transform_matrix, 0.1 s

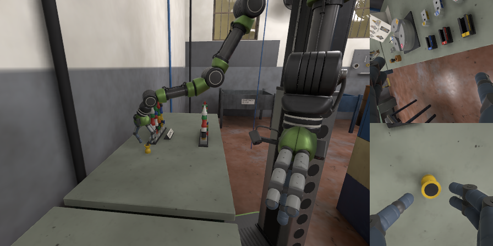R 617 -243 74, -14 7 -99, -89 43 15, 51, tips 0 -35 145, 12 34 147, -12 34 147. L 405 523 242, 52 49 -70, -51 -47 -72, 126, tips 0 75 145, 12 -74 147, -12 -74 147. Base. Camera 609 726 462, -20 -93 -29, -98 21 0
right matrix: -0.432 -0.892 -0.136 0.617 -0.902 0.426 0.068 -0.243 -0.003 0.152 -0.988 0.074; gripper: 0.051; thumb: 0.000 -0.035 0.145; index: 0.012 0.034 0.147; middle: -0.012 0.034 0.147
left matrix: 0.680 -0.515 0.522 0.405 -0.733 -0.472 0.489 0.523 -0.006 -0.715 -0.699 0.242; gripper: 0.126; thumb: 0.000 0.075 0.145; index: 0.012 -0.074 0.147; middle: -0.012 -0.074 0.147
base: 0.000 0.000 0.000

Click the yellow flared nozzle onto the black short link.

right matrix: -0.432 -0.892 -0.135 0.616 -0.902 0.427 0.064 -0.243 0.001 0.150 -0.989 0.055; gripper: 0.042; thumb: 0.000 -0.030 0.145; index: 0.012 0.029 0.147; middle: -0.012 0.029 0.147
left matrix: 0.680 -0.515 0.522 0.405 -0.733 -0.472 0.489 0.523 -0.005 -0.716 -0.698 0.242
